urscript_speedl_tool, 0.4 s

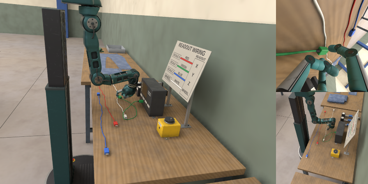R -80 598 1388, -53 70 47, -52 -71 48, 40, tips 0 29 106, 24 14 152, -24 14 152. Base. Camera 620, 3 37 93, 100 -9 0

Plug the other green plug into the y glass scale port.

speedl(in_tool([-0.001, -0.008, 0.009, 0.00, 0.00, 0.00]), a=5)
rq_move(187)
set_thumb([0.000, 0.000, 0.000])
set_index([0.000, 0.000, 0.000])
set_middle([0.000, 0.000, 0.000])
set_base([0.000, 0.000, 0.000])
